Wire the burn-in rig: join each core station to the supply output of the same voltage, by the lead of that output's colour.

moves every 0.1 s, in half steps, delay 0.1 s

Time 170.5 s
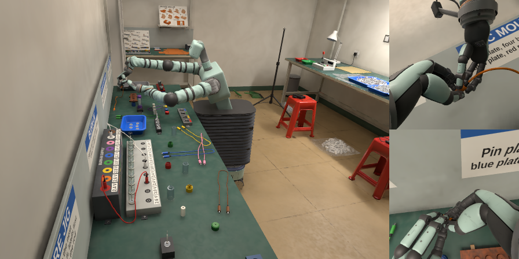C526 R369650715515568428410539518005t513527605i521544606m505546605e448624781 L371651712412542521546587518007t512471604i520451605m505451605e467647648

Lt500501500i499499500m500499500
Li499498500
Lt500501500i500497500m500498500
Lt500501499i500497500m500497500
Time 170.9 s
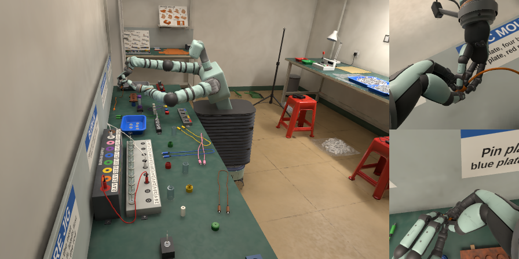C526 R369650715515568428410539518004t513527605i521544606m505546606e448624781 L371651712412542521546587518011t512473605i519450604m505450605e467647648

R510496503 Lt500504500i500493501m500493500
Lt501504500i501491501
Li501490502m500497500
Lt500501500i501491502
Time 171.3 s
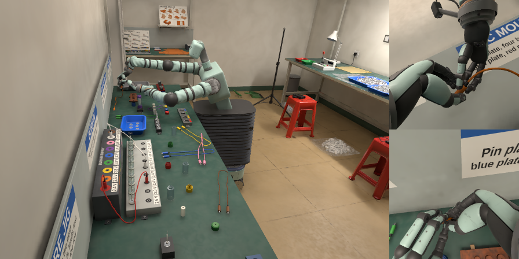C526 R369650715515568428410539518003t513528605i520542605m505546606e448624781 L371651712412542521546587518021t513477605i520443605m505444605e467647648

L504496502i501495501
L512492500
Ri499497499 L521488497i500502500
L533482492498498500500i500505499
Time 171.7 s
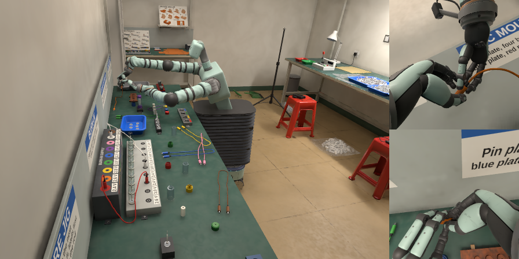C526 R369650715515568428410539518003t512527605i520541605m505546606e448624781 L373650712412542521546587518023t513477604i520439606m505444605e468647647

R509496505502498502500 L540478487499498496500
R509494507505490507500 L531486478498498484500
R511494509510482513500 L514498472496496471500e511460479
R513492512516474520500 L496508465493494463500i500501500e505450489
